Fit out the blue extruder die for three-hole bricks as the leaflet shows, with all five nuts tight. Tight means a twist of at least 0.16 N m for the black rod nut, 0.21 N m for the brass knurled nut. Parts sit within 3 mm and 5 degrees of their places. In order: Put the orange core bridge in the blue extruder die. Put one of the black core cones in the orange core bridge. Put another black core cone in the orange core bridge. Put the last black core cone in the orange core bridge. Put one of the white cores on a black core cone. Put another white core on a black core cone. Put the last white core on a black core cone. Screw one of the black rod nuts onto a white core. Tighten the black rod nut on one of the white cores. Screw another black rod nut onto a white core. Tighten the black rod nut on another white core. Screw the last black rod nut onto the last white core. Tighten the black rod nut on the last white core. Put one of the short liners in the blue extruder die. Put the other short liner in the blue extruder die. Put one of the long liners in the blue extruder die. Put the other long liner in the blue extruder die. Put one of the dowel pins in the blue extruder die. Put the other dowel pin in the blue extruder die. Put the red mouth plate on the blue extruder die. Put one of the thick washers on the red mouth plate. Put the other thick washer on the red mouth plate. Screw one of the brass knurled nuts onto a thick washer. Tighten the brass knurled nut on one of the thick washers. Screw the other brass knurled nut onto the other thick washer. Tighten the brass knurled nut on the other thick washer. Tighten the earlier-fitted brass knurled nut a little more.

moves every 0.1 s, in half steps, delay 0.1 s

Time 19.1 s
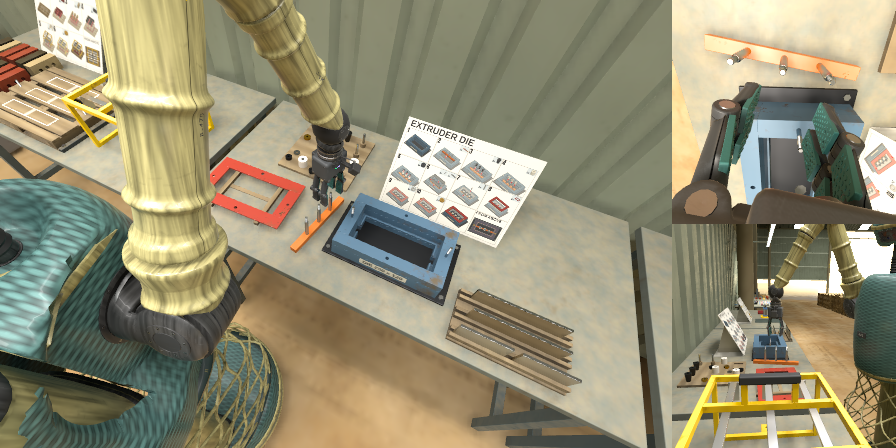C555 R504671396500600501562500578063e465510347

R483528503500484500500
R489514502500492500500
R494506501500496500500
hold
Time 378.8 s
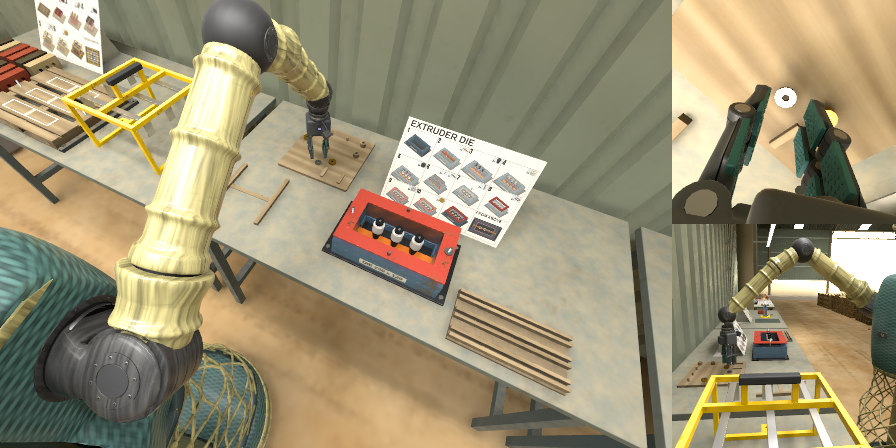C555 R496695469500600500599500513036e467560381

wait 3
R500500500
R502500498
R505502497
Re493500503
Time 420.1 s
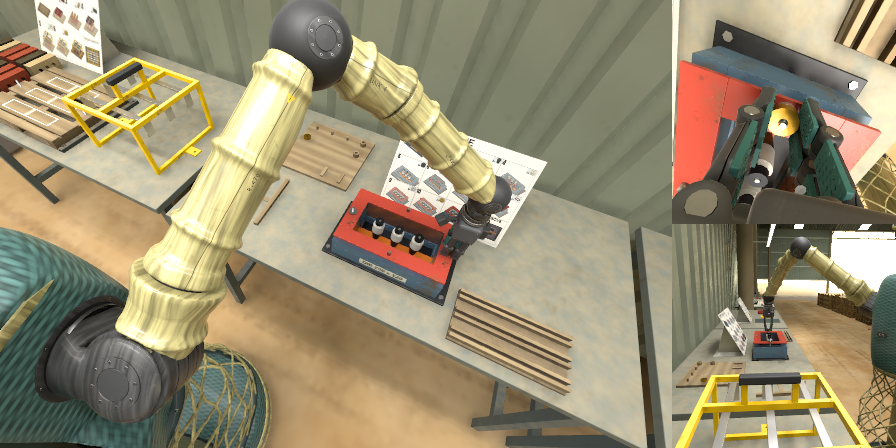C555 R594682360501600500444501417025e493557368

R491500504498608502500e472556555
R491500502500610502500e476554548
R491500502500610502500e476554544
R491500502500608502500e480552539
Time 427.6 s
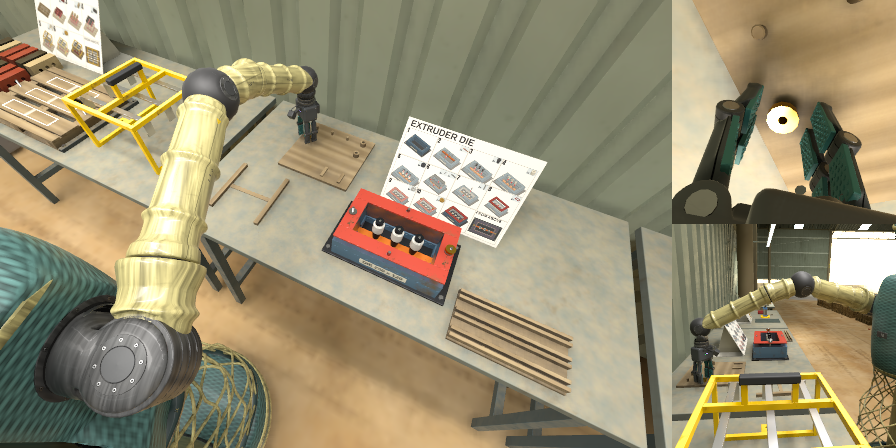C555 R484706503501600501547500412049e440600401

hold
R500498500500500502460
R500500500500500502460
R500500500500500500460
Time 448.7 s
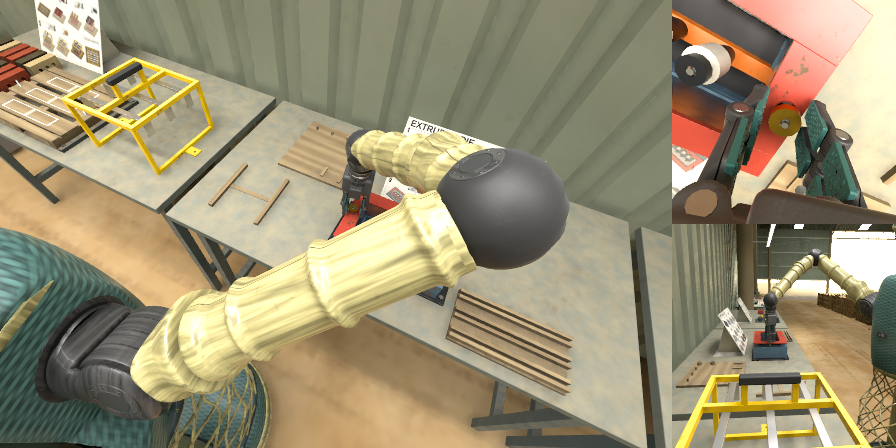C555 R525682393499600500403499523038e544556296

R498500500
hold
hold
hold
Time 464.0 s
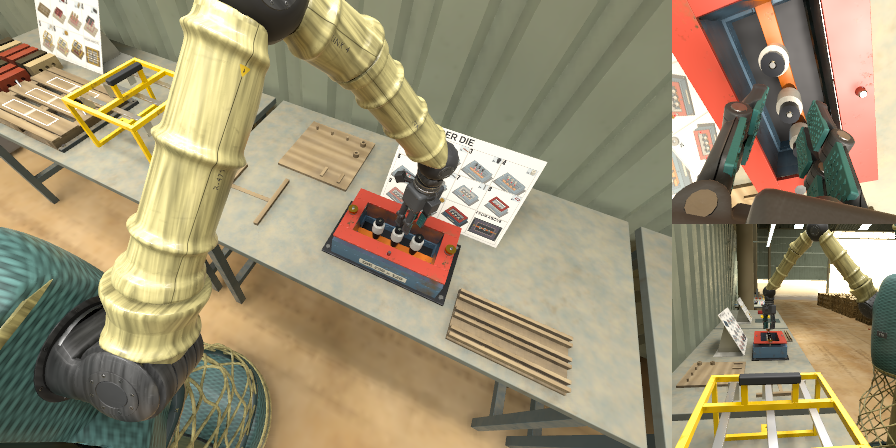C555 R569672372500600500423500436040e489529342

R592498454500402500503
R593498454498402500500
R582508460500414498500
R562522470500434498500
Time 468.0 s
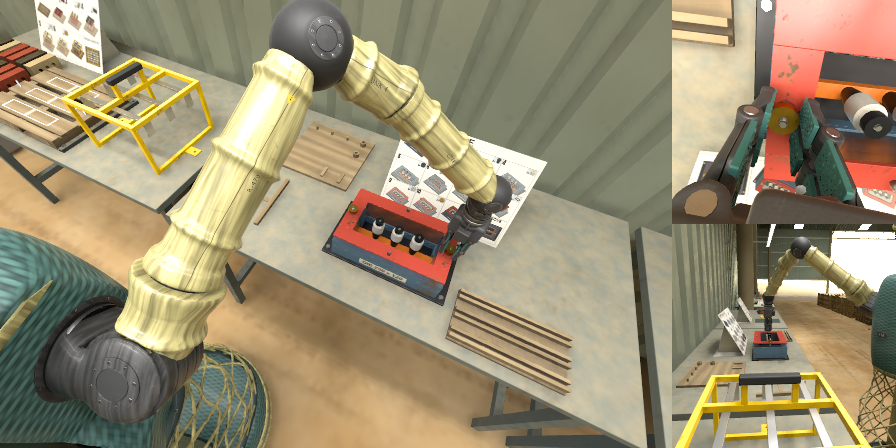C555 R594682360500600500422500562026e496553363

hold
hold
R496500501500528500500
R496500501500552500500
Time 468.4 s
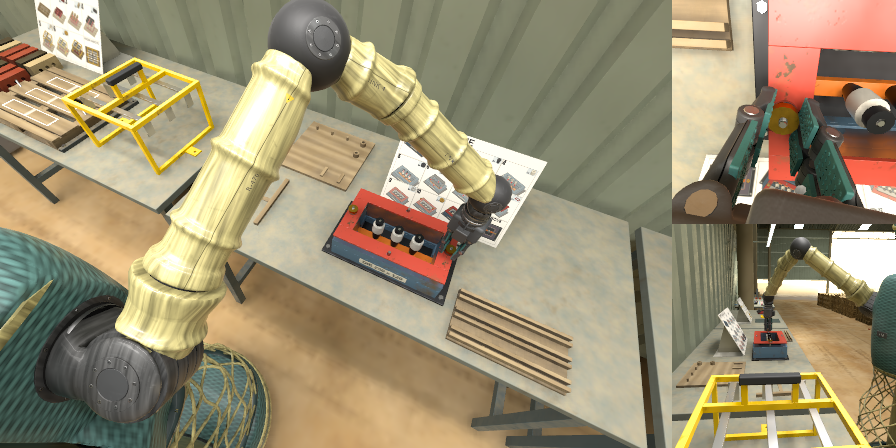C555 R594682360501600500425500566025e495554365

R495500503500540502500
hold
R496500501502506500500
hold
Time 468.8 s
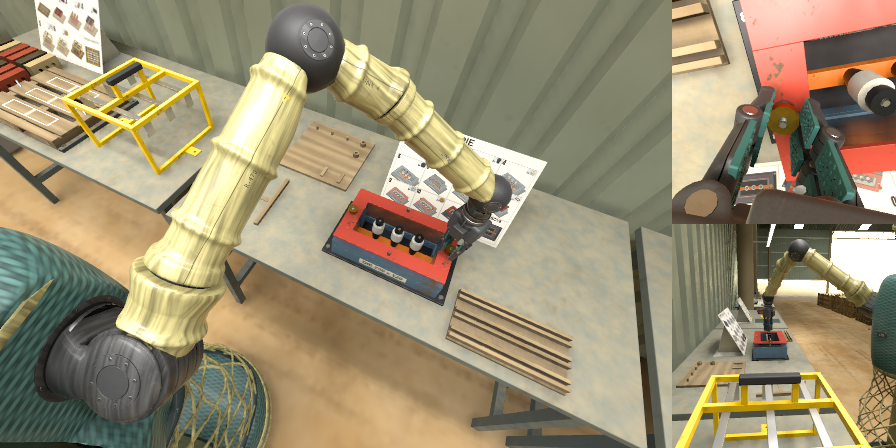C555 R594682360500600500440501580026e494556367

hold
R496500501500504500513
hold
hold
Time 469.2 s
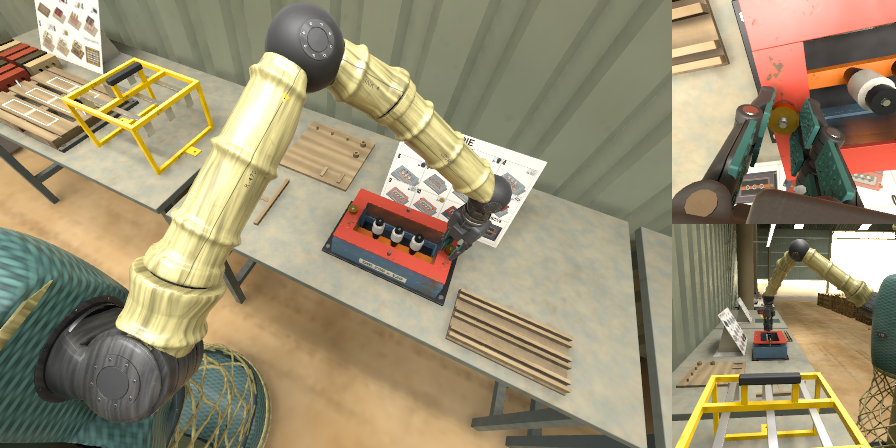C555 R593682360501600500441501581034e493556367

hold
R498496500
R498480500
R498460500
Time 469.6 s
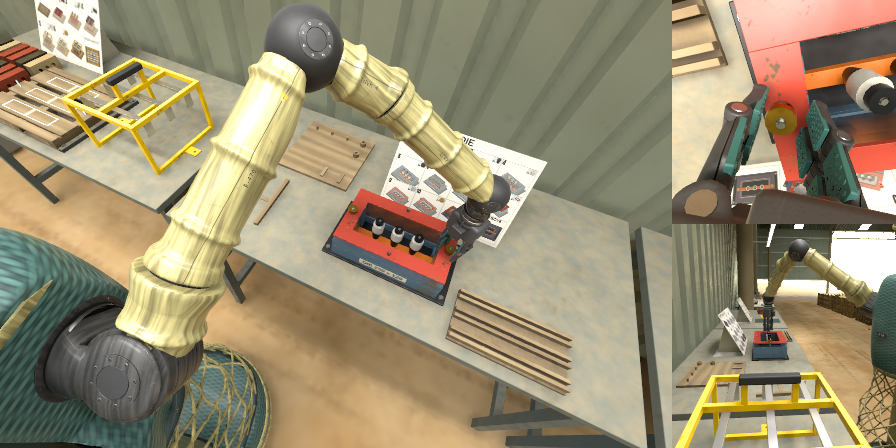C555 R593681360501600500442500581040e493555367

R498432500
R498410500
R498400500
R500400500
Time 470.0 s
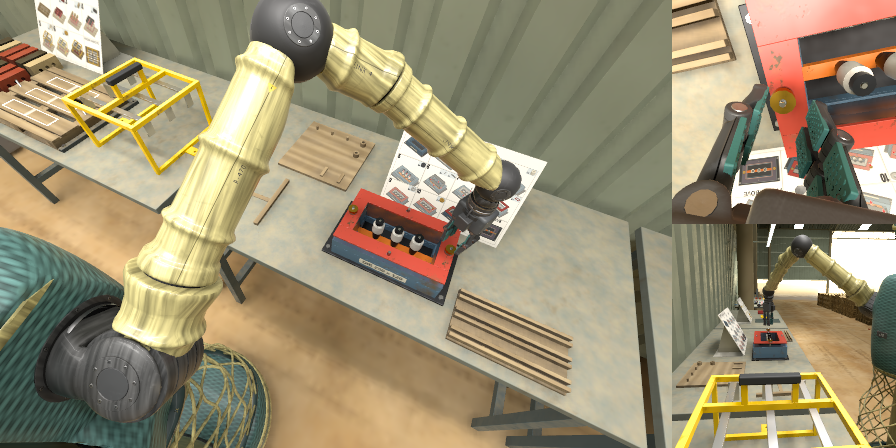C555 R593666360501600500442500581040e486548365

R500414500
R500432500
R498454500
R498470500
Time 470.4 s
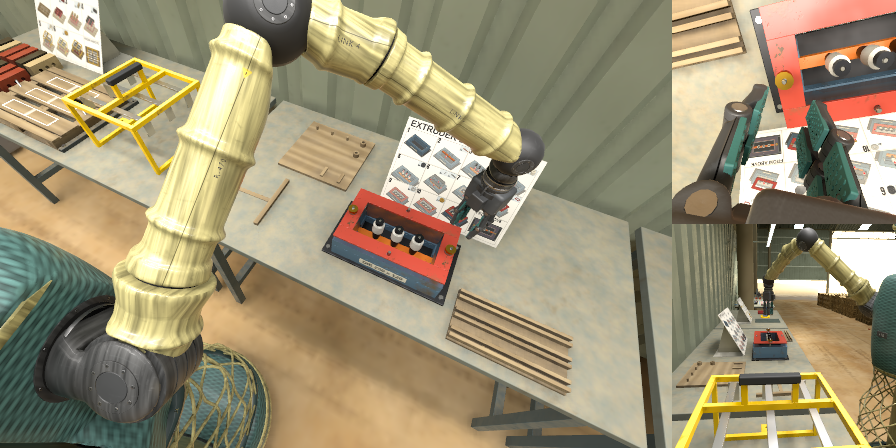C555 R593650360501600500442500581040e482543362

hold
R500496500
hold
hold
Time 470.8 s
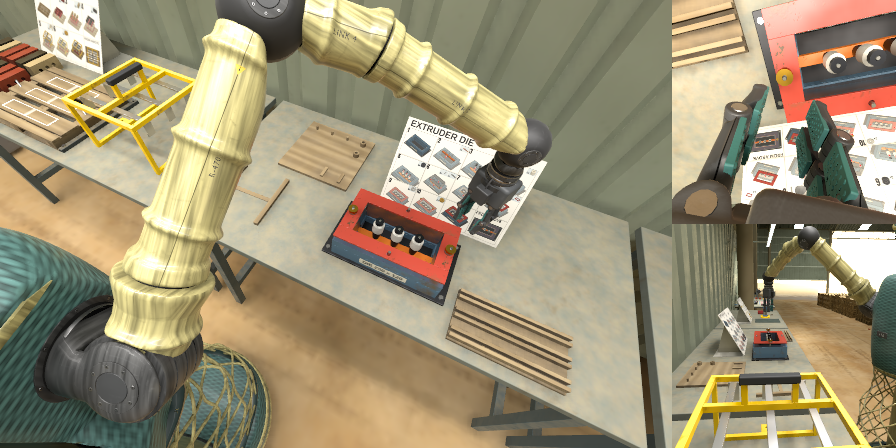C555 R593646360501600500442500581040e481542361

hold
hold
hold
hold
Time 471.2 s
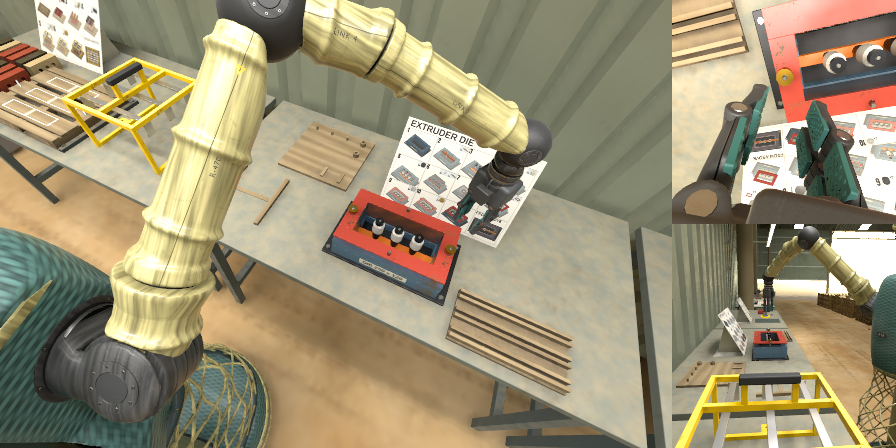C555 R593646360501600500442500581040e481542361

hold
hold
hold
hold
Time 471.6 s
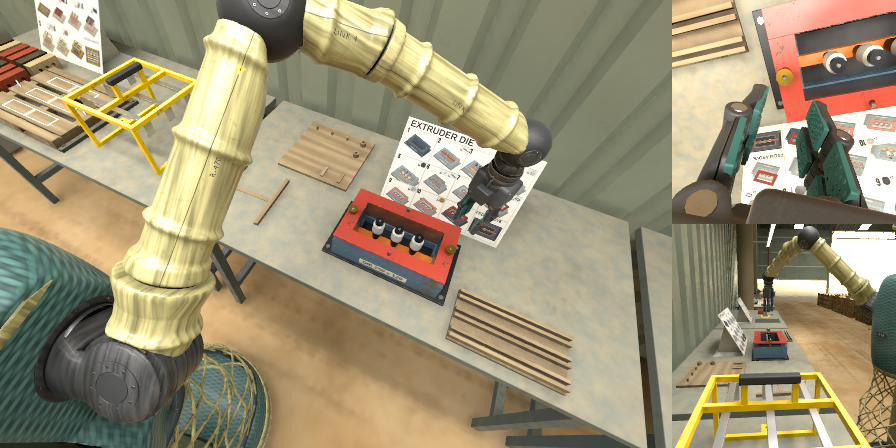C555 R593646360501600500442500581040e482542362

done
